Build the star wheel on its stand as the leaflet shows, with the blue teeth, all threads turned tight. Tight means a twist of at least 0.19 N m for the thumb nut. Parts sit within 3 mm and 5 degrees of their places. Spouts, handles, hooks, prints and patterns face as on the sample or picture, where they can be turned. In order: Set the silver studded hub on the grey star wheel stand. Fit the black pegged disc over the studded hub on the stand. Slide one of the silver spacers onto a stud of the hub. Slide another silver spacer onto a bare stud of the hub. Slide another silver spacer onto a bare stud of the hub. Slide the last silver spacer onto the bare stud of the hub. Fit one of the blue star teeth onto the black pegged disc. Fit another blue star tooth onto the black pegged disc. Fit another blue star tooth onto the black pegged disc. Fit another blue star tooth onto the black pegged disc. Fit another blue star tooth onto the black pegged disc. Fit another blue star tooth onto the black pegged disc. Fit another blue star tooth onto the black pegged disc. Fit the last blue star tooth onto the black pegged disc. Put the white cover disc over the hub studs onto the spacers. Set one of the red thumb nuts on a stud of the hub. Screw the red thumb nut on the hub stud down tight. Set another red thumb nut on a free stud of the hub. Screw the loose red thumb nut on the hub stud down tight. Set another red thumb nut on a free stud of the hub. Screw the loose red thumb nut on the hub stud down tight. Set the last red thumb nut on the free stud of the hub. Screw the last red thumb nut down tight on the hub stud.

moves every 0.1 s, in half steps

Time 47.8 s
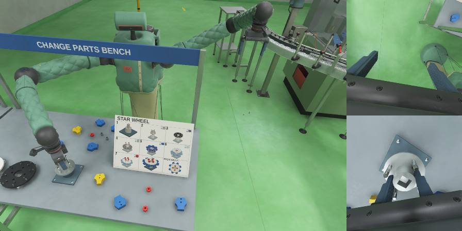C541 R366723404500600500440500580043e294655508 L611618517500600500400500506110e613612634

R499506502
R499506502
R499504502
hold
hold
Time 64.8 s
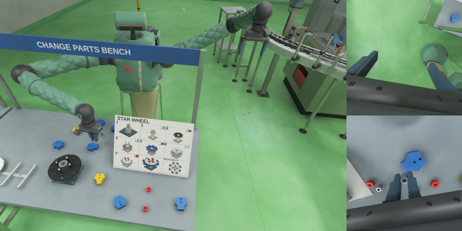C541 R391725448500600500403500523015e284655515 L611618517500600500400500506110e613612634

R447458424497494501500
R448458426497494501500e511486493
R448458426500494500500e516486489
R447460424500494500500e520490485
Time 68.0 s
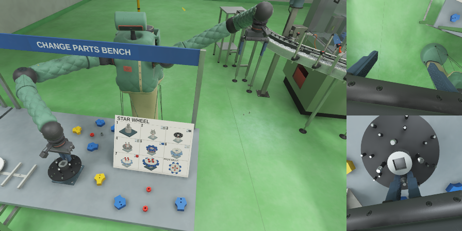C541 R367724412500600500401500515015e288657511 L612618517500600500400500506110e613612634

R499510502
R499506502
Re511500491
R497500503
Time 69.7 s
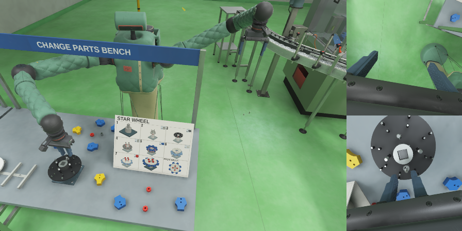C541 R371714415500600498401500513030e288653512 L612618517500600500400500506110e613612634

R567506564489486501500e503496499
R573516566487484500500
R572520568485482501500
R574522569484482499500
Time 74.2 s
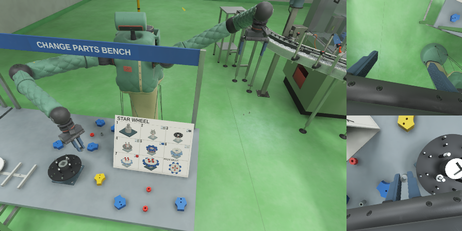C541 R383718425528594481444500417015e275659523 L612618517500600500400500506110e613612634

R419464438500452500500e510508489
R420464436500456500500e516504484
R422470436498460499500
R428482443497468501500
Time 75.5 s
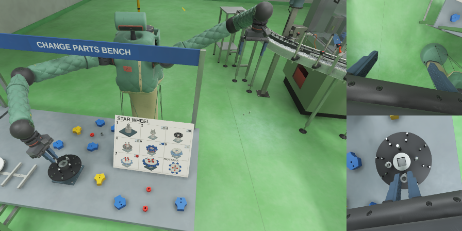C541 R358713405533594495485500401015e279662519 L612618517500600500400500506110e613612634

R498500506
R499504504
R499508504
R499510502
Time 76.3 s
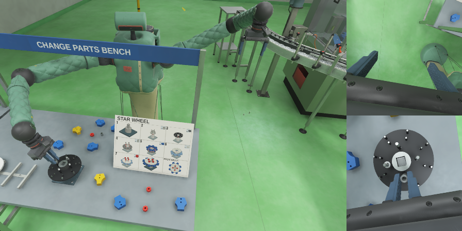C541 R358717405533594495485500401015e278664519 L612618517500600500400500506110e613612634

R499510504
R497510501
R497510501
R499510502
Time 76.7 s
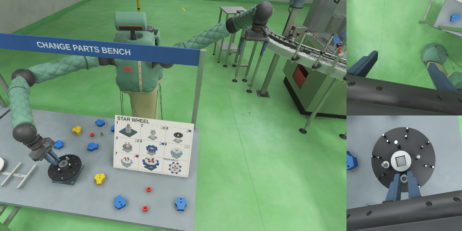C541 R358720405534594495485500401015e278665519 L612618517500600500400500506110e613612634

R499508502
R497508503
R497508503
R497508501
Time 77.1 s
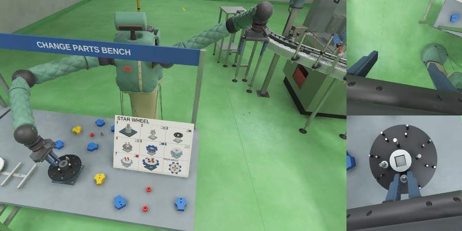C541 R358722405534594495485500401015e278666519 L612618517500600500400500506110e613612634

R499508502
R499510502
hold
hold
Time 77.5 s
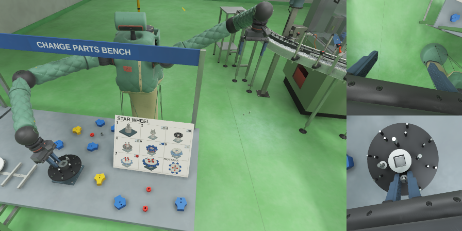C541 R358724405534594495485500401015e278667519 L612618517500600500400500506110e613612634

R497500503500500500514
hold
hold
hold
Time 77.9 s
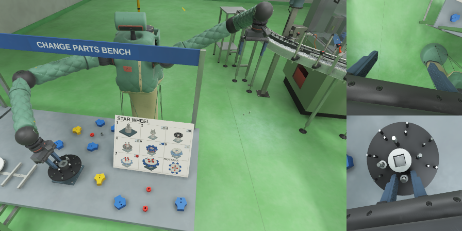C541 R358724405534594495485500401029e278667519 L611618517500600500400500506110e613612634

R499496502
R499482502
R499466502e508486494
R497450501e508480494
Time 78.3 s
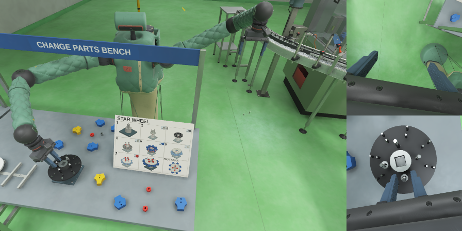C541 R358720405534594495485500401029e278665519 L612618517500600500400500506110e613612634

R500442506e508478494
R513454532499498502500e499480502
R526474561501498504500
R536494581501496509500
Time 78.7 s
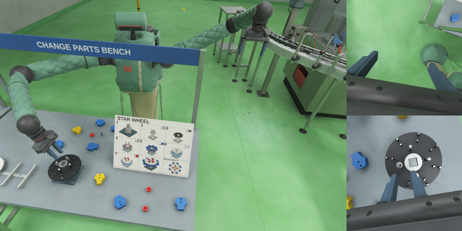C541 R362713413531595495486500401029e276660522 L612618517500600500400500506110e613612634

R538510588503496511500
R540518589503496511500
R540520589503494511500e493492508
R542520592502494513500e499490502
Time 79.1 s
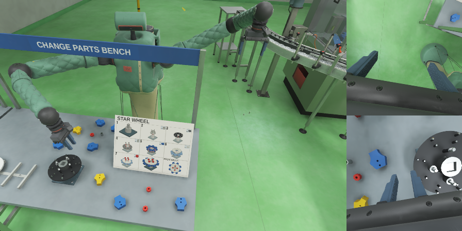C541 R371717432523597498490500401029e272659526 L612618517500600500400500506110e613612634

R542520592501494515500e503488499
R542520592501494515500
R540520591502494513500
R538520590502496513500
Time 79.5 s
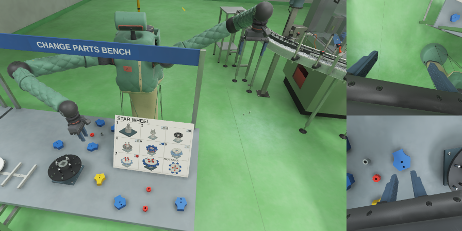C541 R380722451512599499494499400029e272656527 L612618517500600500400500506110e613612634

R538522590502496513500
R540522589503496511500e519496481
R541526587501494511500e522496478
R534532576501496509500e522502478
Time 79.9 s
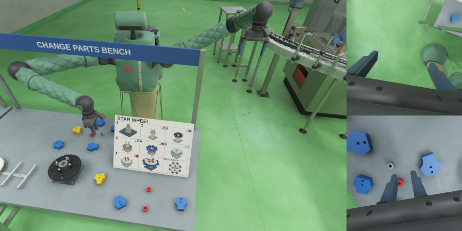C541 R389727470503600499497499400029e274655525 L612618517500600500400500506110e613612634

R527536564502498507500e522508478
R515532537501498504500
R504524514
R499512504
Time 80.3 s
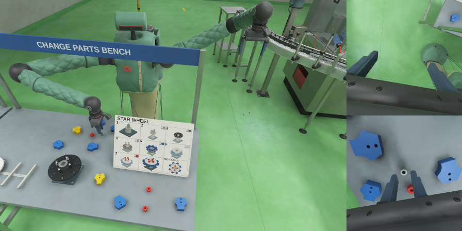C541 R392734476500600500498500400029e276657522 L612618517500600500400500506110e613612633

hold
R499498502
hold
hold
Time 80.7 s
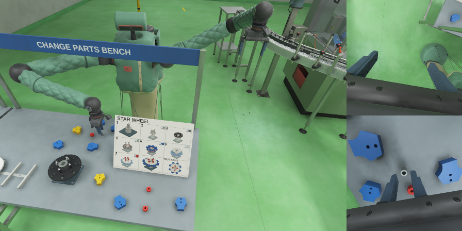C541 R392734476500600500498500400029e276657522 L612618517500600500400500506110e613612633

R499506502
R501518503
R501530503
R499536502
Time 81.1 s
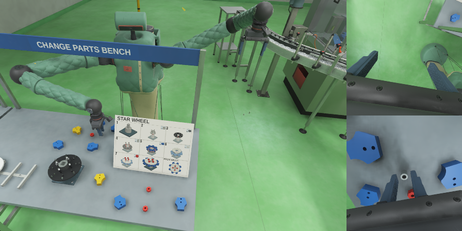C541 R392739476500600500498500400029e277659521 L612618517500600500400500506110e613612633

R497526503
R497510503
hold
hold
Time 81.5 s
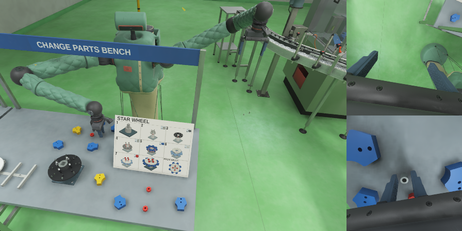C541 R392742476500600500498500400029e277661521 L612618517500600500400500506110e613612633

R499496502500500500471
hold
R497498501
hold
R497496501
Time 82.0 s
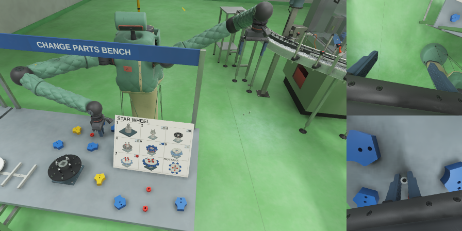C541 R392742476500600500498500400015e277661521 L612618517500600500400500506110e613612633

R499486502
R498472499
R492456472500502500500e506478496
R484444440500504500500e511470493
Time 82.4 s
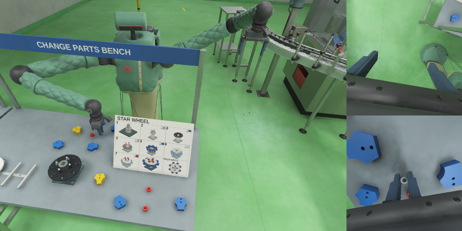C541 R392737474500600500498500400015e277659521 L611618517500600500400500506110e613612633

R479444415500504500500
R475452403498504499500
R473456396498506499500
R473460396500506500500e530488474
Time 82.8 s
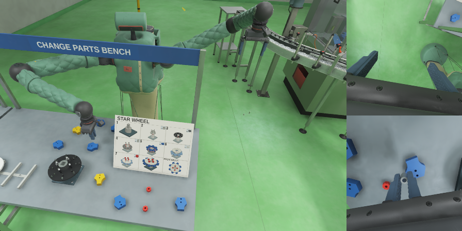C541 R387727454500600500494500400015e280655519 L612618517500600500400500506110e613612633

R475458397500506500500e535482471
R476458400498506499500
R475458397497506501500
R473458396497506501500
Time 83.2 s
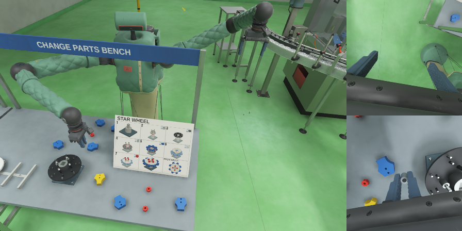C541 R383719434501600501490501400015e286652514 L612618517500600500400500506110e613612634

R474460395497506501500
R475466397498504499500
R477476404498504499500e557498460
R478492419
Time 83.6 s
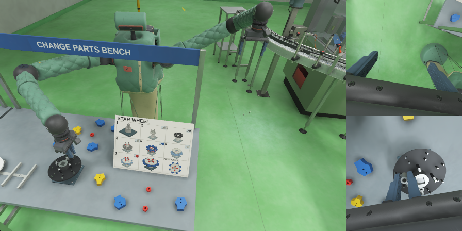C541 R377712409501600501486501401015e296651507 L612618517500600500400500506110e613612634

R485504451497502501500
R494516481
hold
R499504504
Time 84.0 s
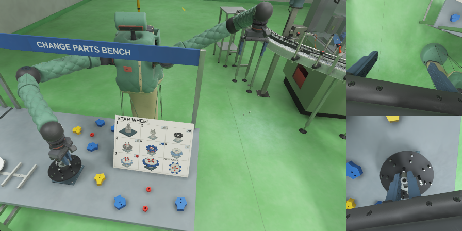C541 R375714402500600500485500401015e299652504 L611618517500600500400500506110e613612634

hold
hold
hold
hold
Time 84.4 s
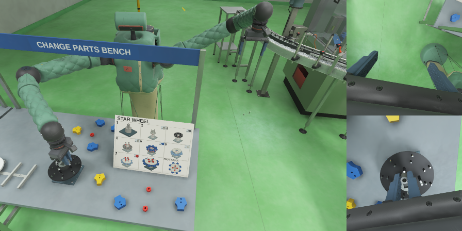C541 R375714402500600500485500401015e299652504 L612618517500600500400500506110e613612634

R497500503
R497504503
R499508504
R499508502
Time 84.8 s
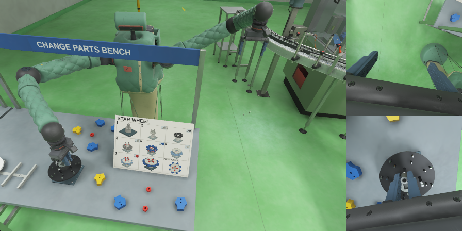C541 R375716403500600500485500401015e299653504 L611618517500600500400500506110e613612634

R497510501
R497510501
R499510504
R499508504
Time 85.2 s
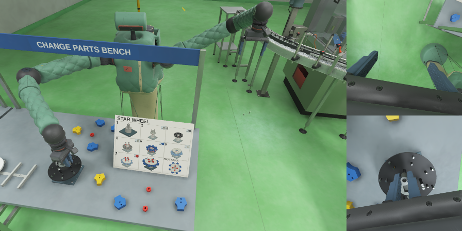C541 R375718403500600500485500401015e299654504 L612618517500600500400500506110e613612634

R497508501
R497508501
R499508502
R499508502
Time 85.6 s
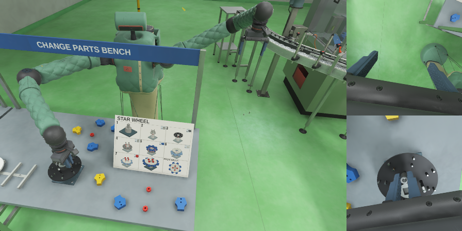C541 R375720402500600500485500401015e299655504 L612618517500600500400500506110e613612634

R497508503
R497510503
R497510503
R499510502
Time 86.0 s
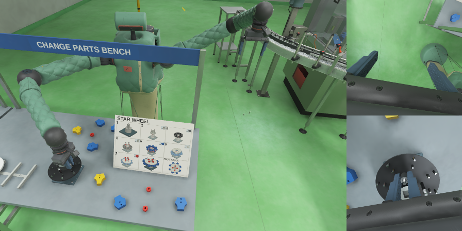C541 R375723402500600500485500401015e299656504 L612618517500600500400500506110e613612634

R499508502
R499508502
R497504503
hold
hold
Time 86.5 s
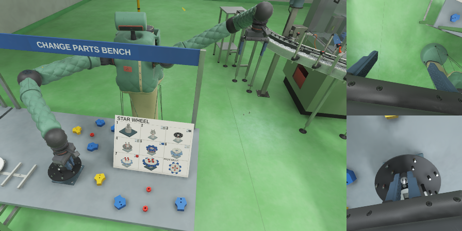C541 R375725403500600500485500401015e299657504 L612618517500600500400500506110e613612634

hold
R499502502500500500514
hold
hold
hold
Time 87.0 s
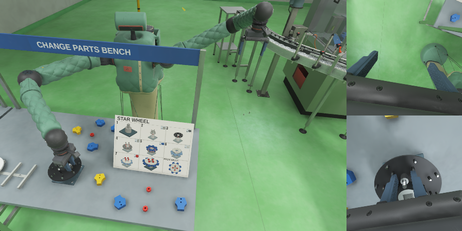C541 R375725402500600500485500401029e299657504 L611618517500600500400500506110e613612634

R497488503
R497474503
R499460504
R499446502
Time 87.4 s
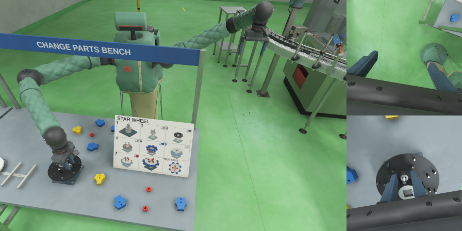C541 R375722403500600500485500401029e299656504 L611618517500600500400500506110e613612634

R501442515e506472500
R509454549
R515472583
R519488601
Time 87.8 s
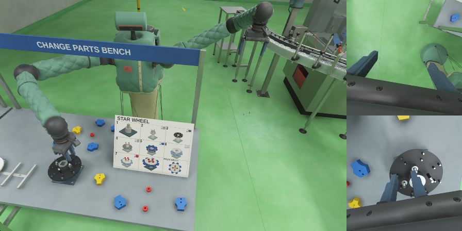C541 R377712412500600499485499401029e294650508 L612618517500600500400500506110e613612634

R522500606503498499500
R523506609
R525508611502498501500e468498525
R523508611500498500500e474496523
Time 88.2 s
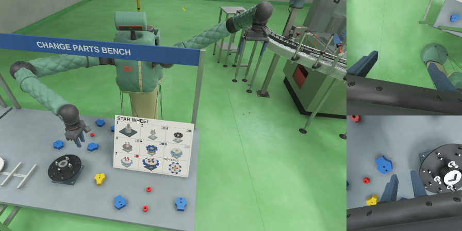C541 R382713434500600500486500401029e285649515 L611618517500600500400500506110e613612634

R523508611e474500523
R523508611501498498500e477506520
R523506609503496499500e482504515
R529508611e488500511
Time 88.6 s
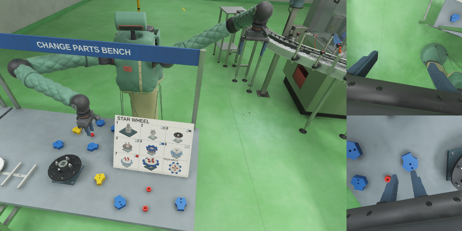C541 R388715457500600499488499401029e279649521 L612618517500600500400500506110e613612634

R534510608502498501500
R542510604500498500500
R551510601
R559510591503498499500e530496472
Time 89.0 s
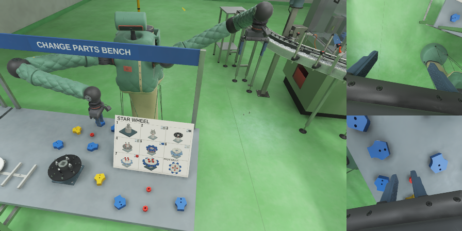C541 R397717479500600499489499401029e278649521 L612618517500600500400500506110e613612633

R569510584503496499500
R581508575
R590510565500498500500
R595510550500498500500e589496434
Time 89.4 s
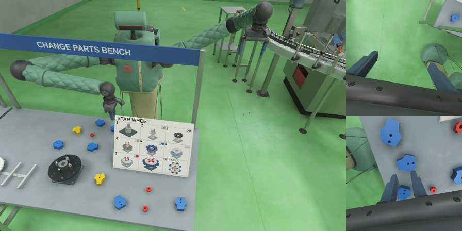C541 R411720493500600500491500400029e290647512 L612618517500600500400500506110e613612633

R601510537e600498432
R603508525501496498500e610502435
R605506513e610504439
R608506506e615506443
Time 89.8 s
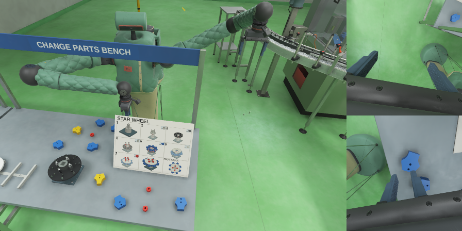C541 R436722500500600500494500400029e312646498 L612618517500600500400500506110e613612633

R608506499500498500500e618508448
R605508494e616510456
R606508491499498497500e616514462
R607506489499498497500e612514467
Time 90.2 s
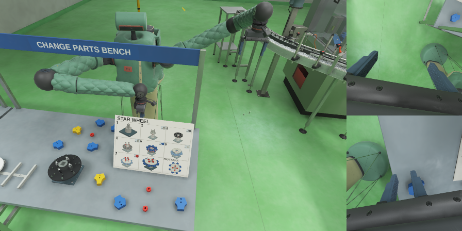C541 R460724498500600500495500400029e336647489 L612618517500600500400500506110e613612633

R604504490e612514474
R606506491500496500500e617518477
R606506491e615516483
R609508489499498497500e616518487
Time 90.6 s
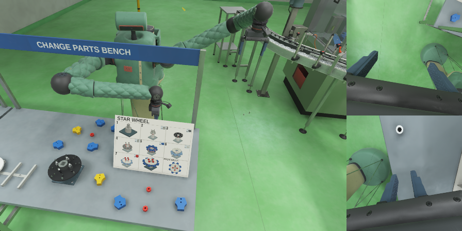C541 R482726496499600501497501400029e359649484 L612618517500600500400500506110e613612634

R604514490
R591524492
R567530495498498499500
R530526497
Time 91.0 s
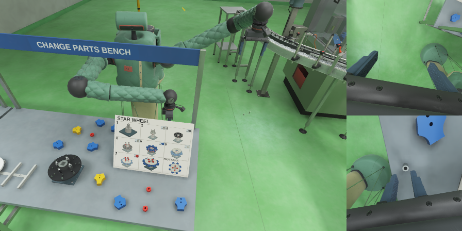C541 R501731494500600501497500400029e378654483 L612618517500600500400500506110e613611634

R506518500
hold
hold
hold
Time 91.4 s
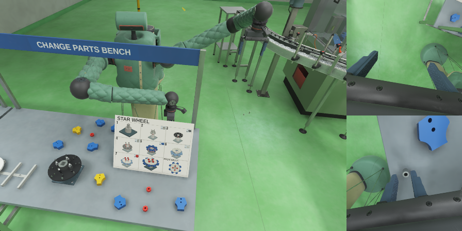C541 R503734493500600500498500400029e379655483 L611618517500600500400500506110e613611634

hold
R494510498
R490522497
R492532499
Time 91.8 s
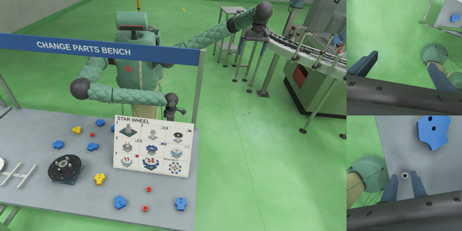C541 R502737493500600500498500400029e378657483 L612618517500600500400500506110e613611634

R496534501
R499522502
hold
R499498504
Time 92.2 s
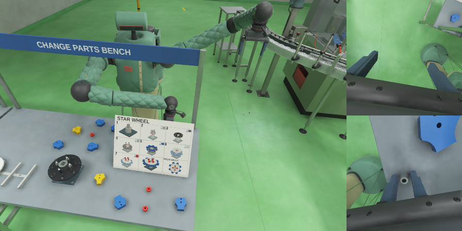C541 R502742492500600500498500400029e379660482 L612618517500600500400500506110e613611634

hold
hold
hold
R497496501500500500471
hold
